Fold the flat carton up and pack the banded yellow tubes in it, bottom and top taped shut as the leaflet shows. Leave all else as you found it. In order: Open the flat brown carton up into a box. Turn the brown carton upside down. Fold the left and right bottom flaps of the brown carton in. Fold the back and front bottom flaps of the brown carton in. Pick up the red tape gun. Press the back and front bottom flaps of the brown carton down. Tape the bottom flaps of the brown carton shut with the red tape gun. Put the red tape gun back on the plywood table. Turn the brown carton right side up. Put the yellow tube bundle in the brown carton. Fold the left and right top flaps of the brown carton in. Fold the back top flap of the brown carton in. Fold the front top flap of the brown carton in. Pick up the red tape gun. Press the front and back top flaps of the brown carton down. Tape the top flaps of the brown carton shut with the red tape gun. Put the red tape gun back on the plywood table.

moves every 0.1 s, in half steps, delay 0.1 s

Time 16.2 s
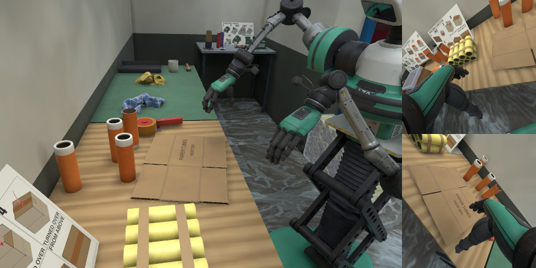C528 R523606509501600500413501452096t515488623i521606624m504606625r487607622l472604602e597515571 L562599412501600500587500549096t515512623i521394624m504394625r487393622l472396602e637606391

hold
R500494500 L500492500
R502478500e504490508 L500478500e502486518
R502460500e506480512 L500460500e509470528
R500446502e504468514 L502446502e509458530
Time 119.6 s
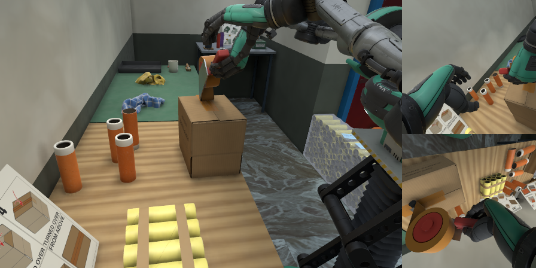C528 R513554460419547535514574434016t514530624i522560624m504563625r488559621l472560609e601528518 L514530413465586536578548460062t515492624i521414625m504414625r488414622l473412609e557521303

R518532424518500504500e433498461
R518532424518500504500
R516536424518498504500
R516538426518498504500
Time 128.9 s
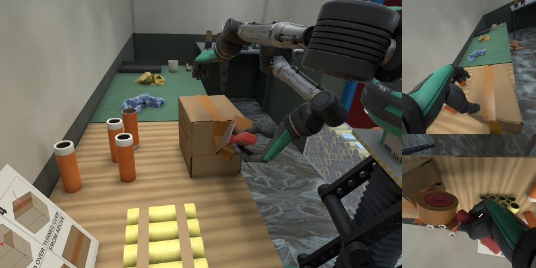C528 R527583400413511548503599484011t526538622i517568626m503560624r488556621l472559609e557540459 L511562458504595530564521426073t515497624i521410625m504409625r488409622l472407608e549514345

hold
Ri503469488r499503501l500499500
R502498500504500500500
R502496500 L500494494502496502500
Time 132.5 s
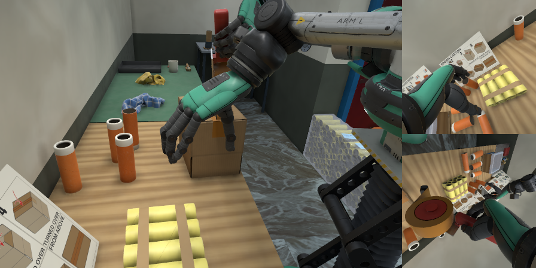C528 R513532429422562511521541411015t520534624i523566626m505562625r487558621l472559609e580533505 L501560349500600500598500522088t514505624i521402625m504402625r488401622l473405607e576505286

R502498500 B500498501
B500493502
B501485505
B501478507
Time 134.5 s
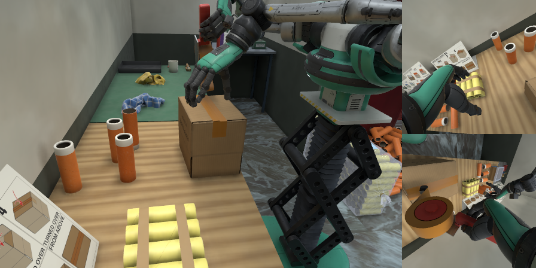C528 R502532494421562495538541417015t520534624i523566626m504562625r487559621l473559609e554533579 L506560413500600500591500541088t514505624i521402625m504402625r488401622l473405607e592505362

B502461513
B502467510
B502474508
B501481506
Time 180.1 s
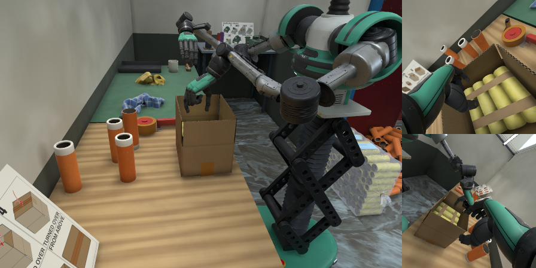C528 R493566531507593463517462409057t515511625i521583626m504583625r487583622l473585609e552569589 L499594479505600496599495516033t515487625i515420626m507457574r490460566l478461560e564560412

R502534500 L511462476502550500500t500509500i500491500
R502546498 L509484472502568500500t500503500i500498500
R500550498 L509494468504576500500t500506500i500495500
R500552500 L507496468504578500500i500497500
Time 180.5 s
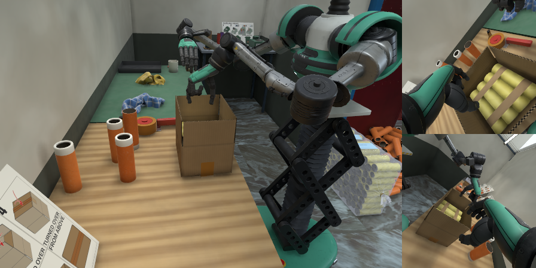C528 R493574531507593463517462409057t515511625i521583626m504583625r487583622l473585609e554572590 L501586474504600495598495479041t515492625i515415626m507457574r490460566l478461560e568556403

R500552502 L507498468504578502500t500509500i500490500
R502554502 L507500470506576502500t500504500i500496500
R502554500 L507500470506576500500t500508500i500493500
R500552500498500500500 L507498468504578500500i500495500
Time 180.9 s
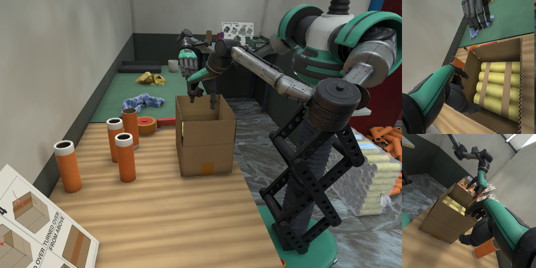C528 R493585531507593463517462409057t515511625i521583626m504583625r487583622l473585609e557576590 L503586468501600497572497431052t515499625i515408626m507457574r490460566l478461560e576555394

R500552500 L507498468504578500500t500510499i500490499
R500546500 L505498472504570500500t500505500i500495500e492494504
R502536500 L506500480504554500500t500507498i500494498
R502522500 L504498486502536500500
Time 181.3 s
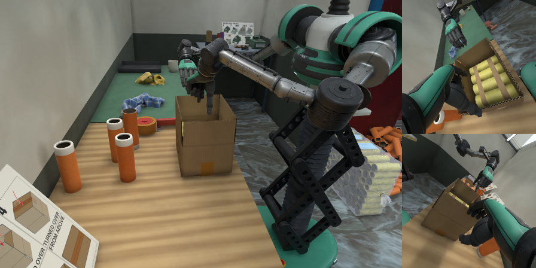C528 R493595531507592462517461409057t515511625i521583626m504583625r487583622l473585609e560579589 L504586462500600499528499404066t515509624i515398625m507457574r490460566l478461560e576554394

R502510500 Lt500503499
L500498498500504500500
L500500500
hold
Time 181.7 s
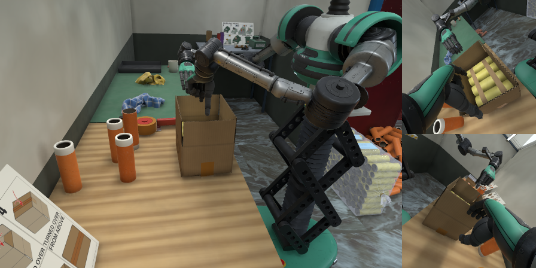C528 R494597531507592462517461409057t515511625i521583626m504583625r487583622l473585609e561580589 L504585461499600500517500401071t515512623i515395623m507457574r490460566l478461560e575554395

hold
hold
R498498500
hold
R500498500
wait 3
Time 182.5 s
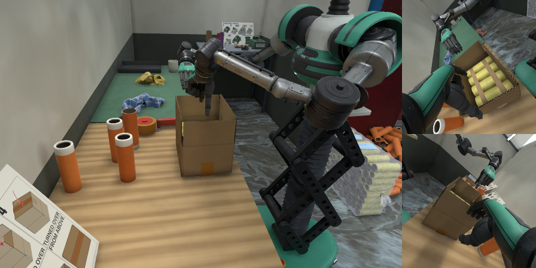C528 R493597531507592462517461409057t515511625i521583626m504583625r487583622l473585609e560580589 L504585461499600500517500402071t515512623i515395623m507457574r490460566l478461560e575554395

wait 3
Li501499500m499500504r500500501
Li503499501m499495523r500502512l501501504
Li505500501m498472544r498492537l501500525
Li505501501m497448544r497461553l497477546
Lm498450526r495436541l492442539
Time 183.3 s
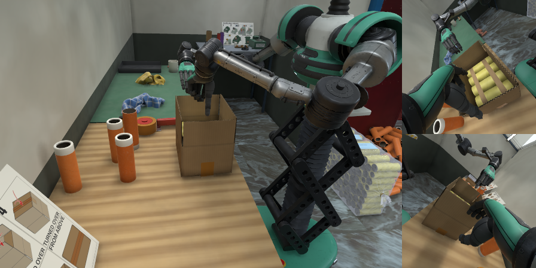C528 R493597531507592462517461409057t515511625i521583626m504583625r487583622l473585609e560580589 L504585461499600500517500402079t515512623i519394624m503443610r490459593l480464576e575554395

Lm501464507r498450518l492438516
Lm501483500r501475501l496462498
Lr502488498l500487495
Ll501494497
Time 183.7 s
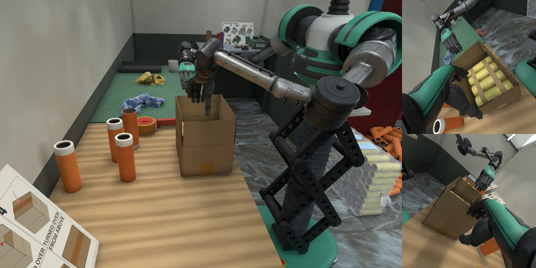C528 R493597531507592462517461409057t515511625i521583626m504583625r487583622l473585609e560580589 L504585461499600500517500402096t515512623i521395624m504396626r487401623l471400605e575554395

R500502498 L500500500502500500500r500494499
R498510492 L498506498508500502500m500499500
R496520482 L494514494516498502500
R493528474 L492526492526498503500
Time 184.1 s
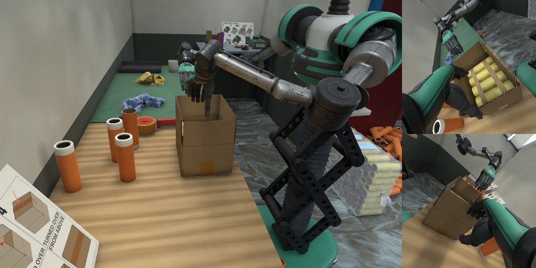C528 R493598530507592462517461409057t515511625i521583626m504583625r487583622l473585609e560580588 L504586461499600504517504402096t515512623i521395624m504394626r487393622l472396602e576555394

R495532468 L490538492534498505500
R499528470 L494548496536500507500
R503522474 L498548502536500507500
R505516472 L498532514530500505500
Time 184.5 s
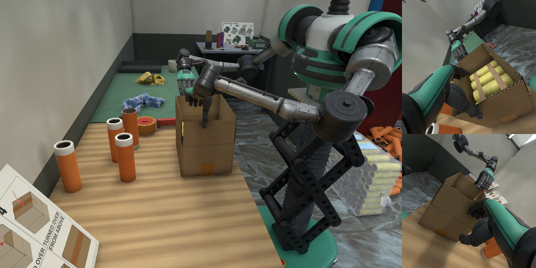C528 R492604524507592462517461409057t515511625i521583626m504583625r487583622l473585609e560582585 L502594460495596527517527405096t515512623i521395624m504394626r487393622l472396602e581562394

R509514464 L495514528522500504500
R509518460 L493506540512500504500
R509526462 L491512542
R505532470m501503501 L493520544498500500500t501495502
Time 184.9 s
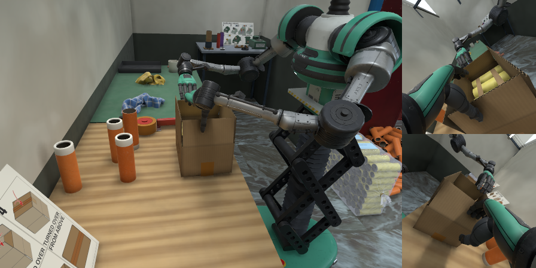C528 R493607517507592461517461409056t515511625i521581626m504581625r487583622l473585609e560583582 L501597467492592539517540410096t514518621i521395624m504394626r487393622l472396602e583569396

R504538478 L493528542492500498500t501492503e478500518
R504538486i500504500m500501500 L493536540484500496500t501491504
R502536492 L491542536478500494500t502490504
R500530496i501500500m500499500 L493544534474500495500t502491503
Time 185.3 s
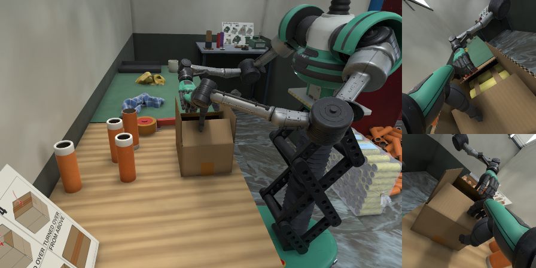C528 R494613513507592461517460410059t515511625i521585625m504584626r487583622l473585609e561585579 L500603474494595531517532407096t514516622i521395624m504394626r487393622l472396602e579568400

R500522500 L495544532472500495500t502491503
R498510506 L495546528472500495500t502490503
R498498514i500499500m499496500 L495544528472500495500
R505484530 L497540524476498495500t502490503
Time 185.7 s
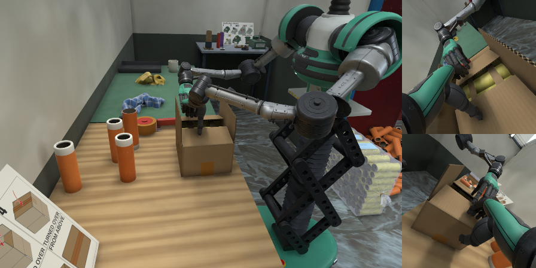C528 R494615513507592461517460410060t515510625i522584625m504587626r487583622l473585609e561586579 L499612479498599511518512402096t515513623i521395624m504394626r487393622l472396602e572567405

R513470546 L498534520480500496500
R526460567m500501500 L500524510488500498500t500494502m500501500
R540456583
R558458579506500500500 Lt500497501
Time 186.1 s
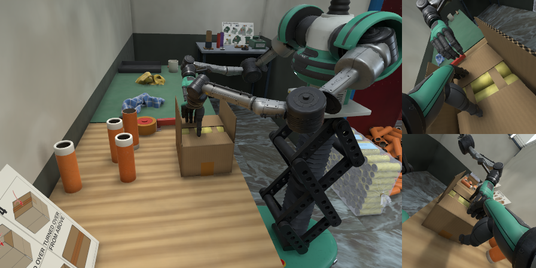C528 R498609524506592462517461409058t515510625i521584625m504582625r487583622l473585609e564585585 L498616482500600500518500402096t516509624i521395624m504395625r487393622l472396602e568566410

R573462560514500500500
R591466536526500503500 Lt500498501m500498500
R604470518532500505500e562470573 Lt499498500
R614472507536498505500e558462567 Lt499499500
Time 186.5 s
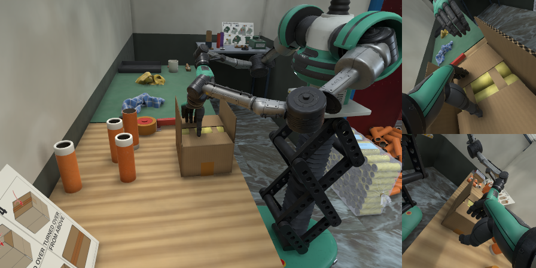C528 R514602535504597474517474405058t515510625i521584625m504583625r487583622l473585609e577583599 L498616482500600501518501402096t516509624i521395624m504395625r487393622l472396602e568566410

R610474506534498503500 Lm500497500
R590478506528500503500 Lt499500500
R566486505522500502500 Lt500501500
R536494503 Lt500501500m500497500
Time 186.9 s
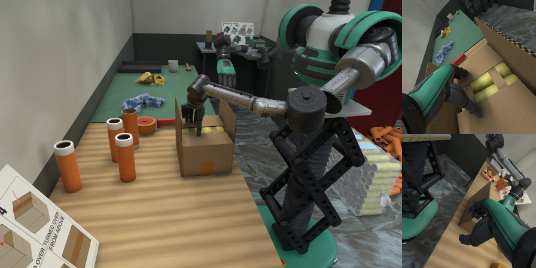C528 R535597537500600497517497402058t515510625i521584625m504583625r487583622l473585609e587575611 L499616482500600501519501402096t515509624i521395624m504394625r487393622l472396602e568566410

Lt500502500
R500500500
R498498500500500500500 Lt500502499
hold
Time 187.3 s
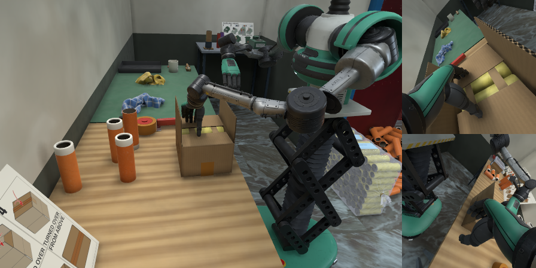C528 R538597537500600500518500402058t515510625i521584625m504583625r487583622l473585609e589573613 L498616482500600501518501402096t515511623i521395624m504394625r487393622l472396602e568566410

R500500496 Lm500497500
R500500480 L500508498t499502499
R501500460 L500510498
R503500436
